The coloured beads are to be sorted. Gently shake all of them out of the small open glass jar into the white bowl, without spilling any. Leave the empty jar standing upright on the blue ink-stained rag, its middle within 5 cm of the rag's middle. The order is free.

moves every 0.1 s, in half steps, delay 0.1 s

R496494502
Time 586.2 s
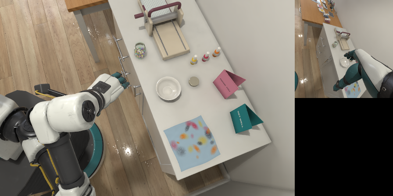C573 R468653296500600500542500591096t515488623i521606624m504606625r487607622l472604602e456657214

R496490499e507502503
R494478498e509492502
R494462498501500498500e513478500
R494446498e502454494
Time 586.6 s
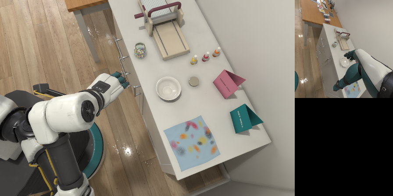C573 R468650296500600500542500591096t515488623i521606624m504606625r487607622l472604602e456656213

R494438501e486432486
R494436501e481426485
R496442502e495440491
R497446503e502448494
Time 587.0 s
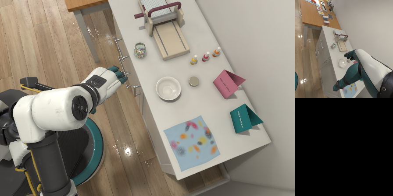C573 R468637295500600501542499591096t515488623i521606624m504606625r487607622l472604602e451637209

R499452504e510458498
R498452506e505454497
R498452506e505454497
R496450505e503452497
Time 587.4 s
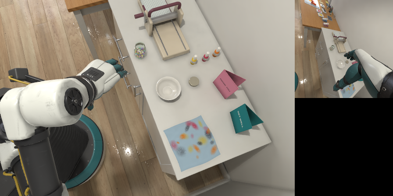C573 R468628295500600501542499591096t515488623i521606624m504606625r487607622l472604602e450626207

R496450505e507452498
R498458506e520468504
R499470507e543494514
R501486508499500502500e537508515
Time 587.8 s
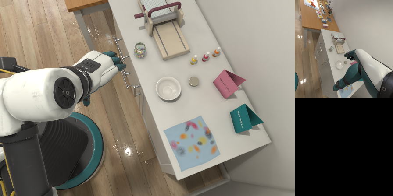C573 R468621295500600501542499591096t515488623i521606624m504606625r487607622l472604602e452618207

hold
hold
hold
hold
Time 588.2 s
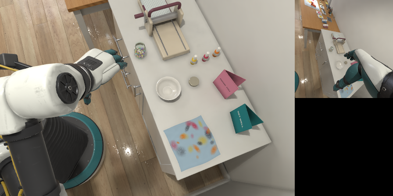C573 R468621296500600500542500591096t515488623i521606624m504606625r487607622l472604602e454618208

hold
R504496514503500500500
R513496528507500501500
R527500553513502503500
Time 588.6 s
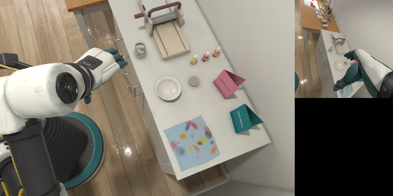C573 R470621298499600503542498591096t515488623i521606624m504606625r487607622l472604602e456619209

R541504574519504505500
R553512594524504509500
R558518606528506510500
R559526612530508511500
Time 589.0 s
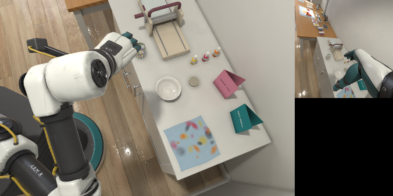C573 R480624316494598518545487588096t515488623i521606624m504606625r487607622l472604602e468628221

R557532611530508514500
R554540605529510515500e541582567
R550546597529510515500e535582562
R547554592527512514500e522564543
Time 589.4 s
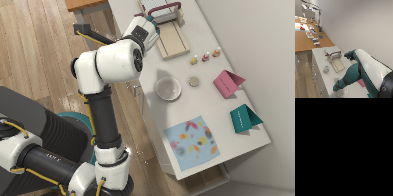C573 R491633337485591538553475581096t515488623i521606624m504606625r487607622l472604602e477643234

R544562582526512516500
R539570575525514517500
R539586573526516519500
R537598569525518517500
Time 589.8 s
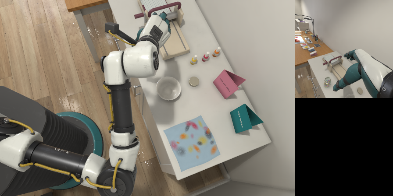C573 R500648353478581554564469571096t515488623i521606624m504606625r487607622l472604602e478657240

R533608560523518519500
R524612550521518519500
R514620540519518518500
R505624529516518515500
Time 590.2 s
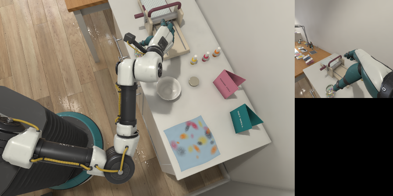C573 R506671364476569568576470558096t515488623i521606624m504606625r487607622l472604602e473681248

R498628519513518516500
R490626510511518514500
R482624503510516513500
R477610497508514512500
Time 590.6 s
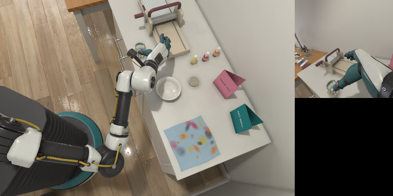C573 R505698367478560577585474545096t515488623i521606624m504606625r487607622l472604602e460701250

R475592493505512509500
R478568492502508507500
R484540495502504504500
R490520497
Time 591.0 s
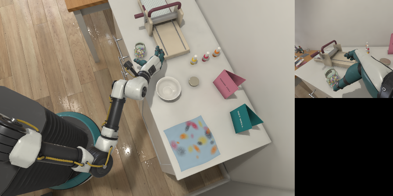C573 R501712366479557579589477540096t515488623i521606624m504606625r487607622l472604602e452709249

R496506499502502501500
hold
hold
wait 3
R496494499
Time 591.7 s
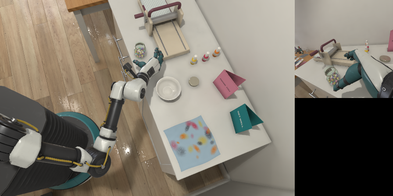C573 R501714366480556580590478539096t515488623i521606624m504606625r487607622l472604602e450711249

R496492499
hold
hold
hold
R494506508t500505501i500495501m500495500r500495500l500497502
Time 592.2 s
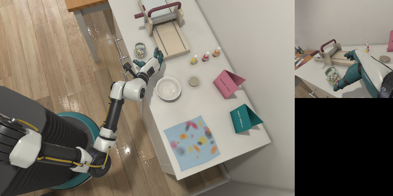C573 R500714366480556580590478539096t515488623i521606624m504606625r487607622l472604602e450711249

R489518517
R484534533i500493501m500495500r500495500l500497502
R479544545t500506500i500494500m500495500r500495500l500496502
R474546554t500506500i500495500m500495500r500495500
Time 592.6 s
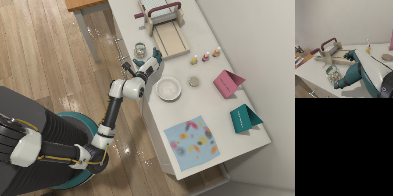C573 R498719371479556580589478539092t515493624i521599626m504601625r488601622l472601604e443717257

R474540554t500506500i500496500m500495500r500495500l500497501
R478532546t500506500i500495500m500495500r500495500l500499501
R481524536t500506500i500495500m500495500r500495500
R486512524t500506500i500496500m500495500r500495500l501491504
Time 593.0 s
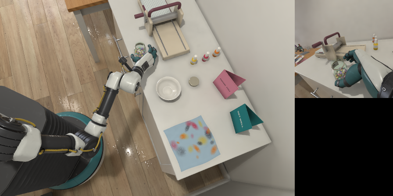C573 R494727380479556580589478539079t515500624i521593626m504595625r488595622l472598606e436721267

R490506515t500506500i500495500m500495500r500495500l500499501
Rt500506500i500495500m500495500r500495500l500498501
Rt500505500i500495500m500495500r500495500l500495501
Rt500505500i500495500m500495500r500495500l500495502
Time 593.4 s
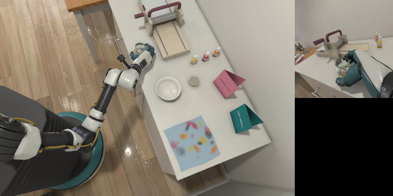C573 R493730384479556580589478539064t515508624i521586625m504588625r488588622l472594608e433722272

Rt500505500i500495500m500495500r500495500l500495501
R497496500i500495500m500495500r500495500l500494500
Rt500499500i500501500m500495500r500495500l500495500
Ri500501500m500495500r500495500l500496500
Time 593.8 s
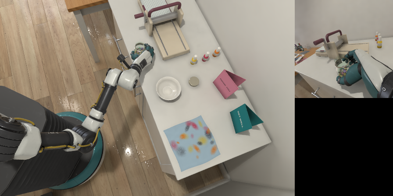C573 R493730384480556580590478539056t515512624i521583625m504583625r488583622l472586609e433722272

Rt500501500i500499500m499500500r500496500l500495500
Rt500514499i500493499m500498499
Rt501526496i500487499m500495499
Rt502533493i500483498m501492498
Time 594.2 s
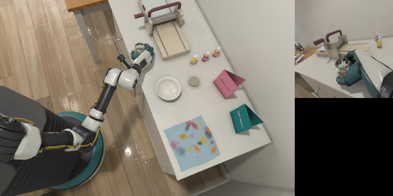C573 R493730384479556580590478539054t515513624i521582625m504581625r488578622l472579609e433722272

Rt502531493m500491498r500495499
Rt502531492i499481497m500489498l500498500
hold
Rl500498500
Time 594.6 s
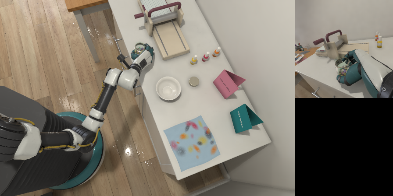C573 R493730384479556580590478539051t516515624i521581625m503581625r487578621l472578609e433722272

Rt501531492m501489498
hold
hold
R498486499
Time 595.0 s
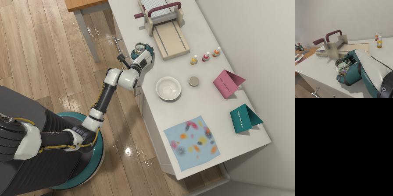C573 R493730384480556580590478539051t516515624i521581625m504581625r487577621l472577609e433722272

R500476497
R502456491
R505442484
R515428466494504498500
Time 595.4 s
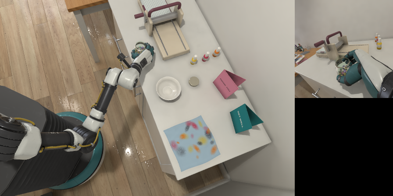C573 R493724383480556580590478538051t516514624i521581625m504581625r487577621l472577609e436721270

R524426448490508497500
R531432433483514496500
R534444422474518494500t500532492
R537458419471522492500
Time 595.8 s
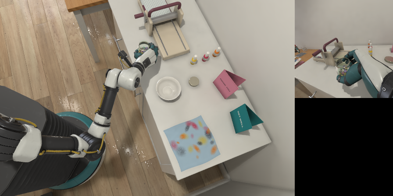C573 R499711372487564576592479534051t516514624i521580625m504581625r487577621l472577609e447715260

R538468418469524490500
R539478421469526490500
R539484421469526488500
R540492419466526485500
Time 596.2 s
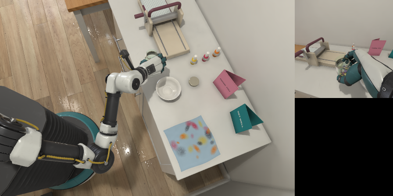C573 R508707355503579561595479522051t515514624i521580625m504581625r487577621l472577609e456706249

R538500418465524482500
R537506422465522482500
R536512426465522482500
R535516428464522481500
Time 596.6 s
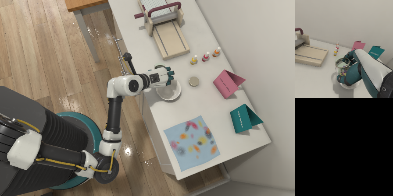C573 R516707340520589542595473513051t515514624i521580625m504581625r487577621l472577609e459701244

R533522431462520480500
R532530436461516479500
R528534443462514480500
R522532454465512482500
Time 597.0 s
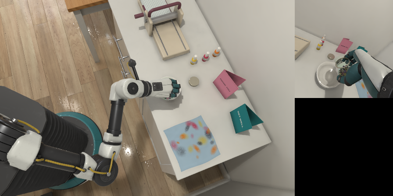C573 R525713323538592512592461508051t515514624i521580625m504581625r487577621l472577609e456704243

R516526464470508486500
R509518479479504491500
R504510488488502493500
R501502496
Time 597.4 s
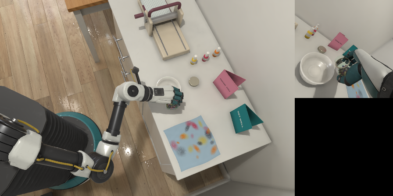C573 R529719316546589493589455511051t515514624i521580625m504581625r487577621l472577609e452708245

R498498496498500499500t503534491i500481497m500488498l500497500
hold
hold
hold
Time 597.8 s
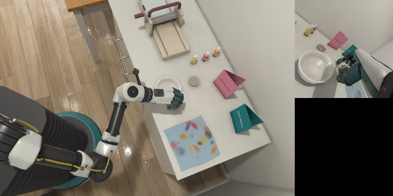C573 R529720315547588492588454512051t516514624i521580625m503580625r487577621l472574609e452708244

hold
hold
hold
hold
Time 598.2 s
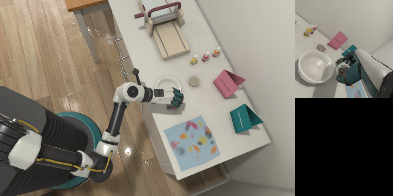C573 R529720315547588492588454512051t516514624i521580625m503580625r487577621l472574609e452708244

R499496502493498499500
R502496504486494499500
R505498507475488495500t500534491
R507498508465482492500
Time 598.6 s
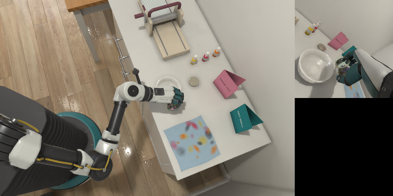C573 R530720316548586486587455520051t516514624i521580625m503580625r487577621l472574609e451709247

R508498509459478490500
R508496512456476490500
R507498513455476489500
R506496515456476488500
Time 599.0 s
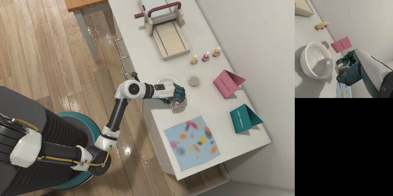C573 R533720317557576469579460547051t516514624i521580625m503580625r487577621l472574609e449712252

R503496513459478487500t502535491i499481497m501488498
R503494513465482490500
R501496511469484490500
R500496510472486490500
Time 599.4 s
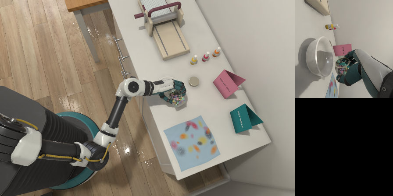C573 R534719319566563460569468565051t516514624i521580625m504580625r487577621l472574609e447714255

R498496509475486490500
R498494509476488491500
R498494509476488491500
R497494510476488491500
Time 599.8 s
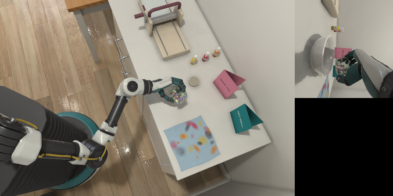C573 R535719322575549456560478577051t517514624i521580625m504580625r487577621l472574609e445716257

R495496509476490491500
R495496509478490490500
R495496509476490488500
R495496509476490488500
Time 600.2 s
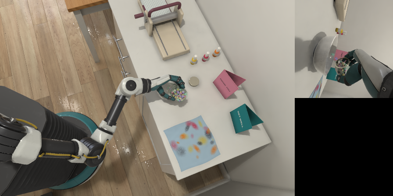C573 R534718324581536454553488584051t517514624i521580625m504580625r487577621l472574609e443717259

R495496509478490490500
R495496509479490488500
R492496509477492487500
R491496511477492487500
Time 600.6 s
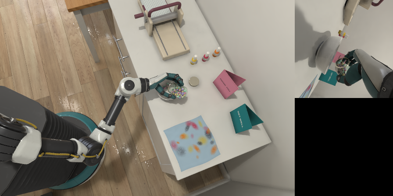C573 R534718326587522455547498588051t517514624i521580625m504580625r487577621l472574609e441718260

R491496511477492487500
R490496510479492485500
R490498510477494484500
R488498511477494484500
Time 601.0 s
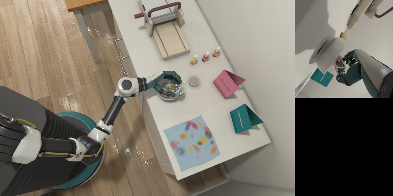C573 R533717328590505457542508590051t517514624i521580625m504580625r487577621l472574609e438720261

R487496513477494481500
R487494510476494478500
R485490509476494476500
R487486507479494478500
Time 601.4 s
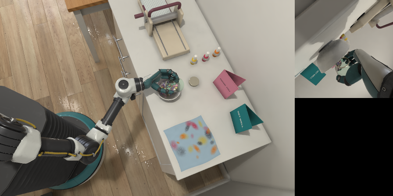C573 R530716331591485462540517590051t517514624i521580625m504580625r487577621l472574609e437721261

R489484504485496483500
R494486501489498488500
R503490497
R507494495
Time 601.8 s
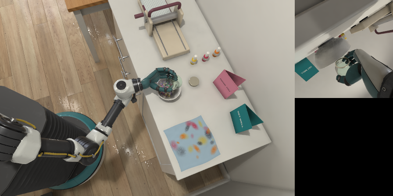C573 R530714331590474465540521589051t517514624i521580625m504580625r487577621l472574609e437721260

R493494502
R480494509
R490494502
R512496492
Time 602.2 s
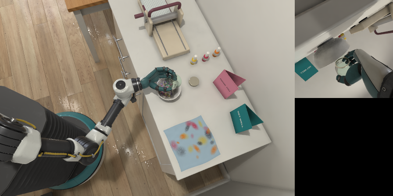C573 R528714332590474465540521589051t517514624i521580625m504580625r487577621l472574609e436721260

R505496494
R485496506
R484496507
R498494499
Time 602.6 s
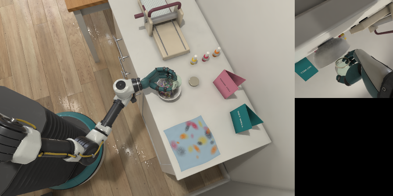C573 R528714332590474465540521589051t517514624i521580625m504580625r487577621l472574609e436721261

R507496495
R504496495
hold
hold
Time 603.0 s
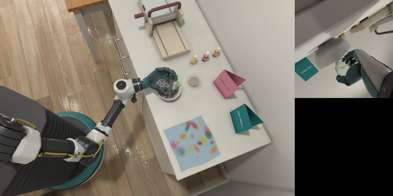C573 R529714332590474465540521589051t517514624i521580625m504580625r487577621l472574609e436721260

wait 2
R497494500505498504500
R497492497511496509500
R498488496521494515500
R499484492531492522500
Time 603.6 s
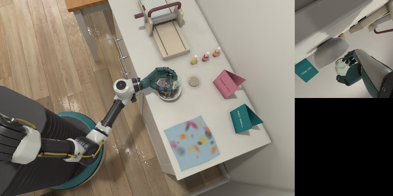C573 R529714332592479466538518591051t517514624i521580625m504580625r487577621l472574609e437721259

R503480487543492527500
R504480480553492527500
R509482473558496524500
R511484468559502519500
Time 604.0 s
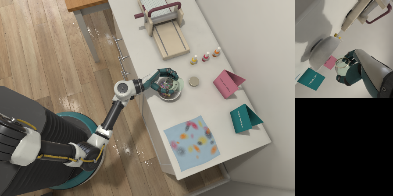C573 R530712329595507469531495595051t517514624i521580625m504580625r487577621l472574609e442717250

R515484463560506515500
R516484461560510512500
R518486455561514511500
R518486453561516508500
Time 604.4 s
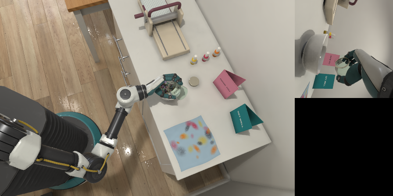C573 R534710321591530473538460584051t517514624i521580625m504580625r487577621l472574609e448710241

R520488450559520504500
R522490448557524502500
R523492446557526502500
R523492446556526501500
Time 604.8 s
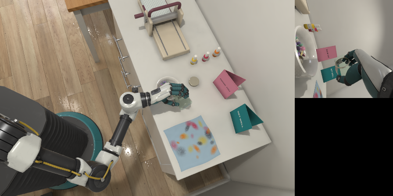C573 R538710311586544476550432554051t517514624i521580625m504580625r487577621l472574609e452704235

R522494444554528500500
R524496442554532500500
R524496442554532500500
R525498443554532500500
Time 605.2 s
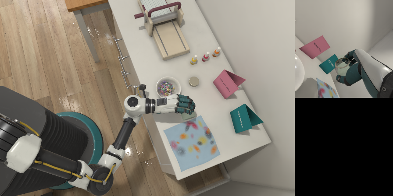C573 R543710299581554478557419513051t517514624i521580625m504580625r487577621l472574609e455701234

R522502444552534499500
R522504444552534499500
R521506445552534499500
R520506450554532497500
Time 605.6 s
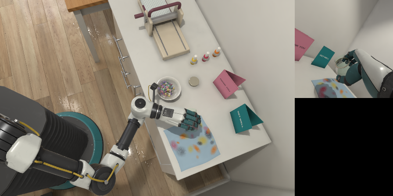C573 R549711288577561482555422470051t517514624i521580625m504580625r487577621l472574609e457699235

R518510453554530497500
R516514454555530496500
R514518460555528493500
R510522465556528491500
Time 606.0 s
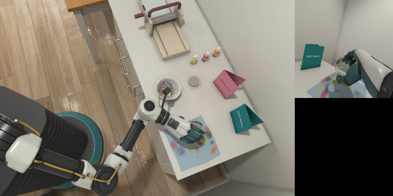C573 R553715278576565490542440432051t517514624i521580625m504580625r487577621l472574609e459696234

R507526472554524490500
R505528478551522487500
R501528486541516487500
R499528492533512488500
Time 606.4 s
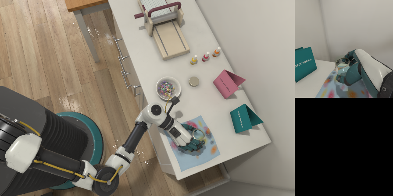C573 R555721273580560501526468409051t517514624i521580625m504580625r487577621l472574609e459696234

R498526496519506492500
R498520499
R497510500
hold
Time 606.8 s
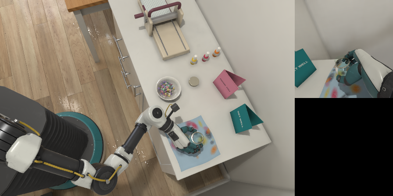C573 R555726273583556505521478405051t517514624i521580625m504580625r487577621l472574609e457699236

hold
R497496500
R497500500
R497504500
R497508500
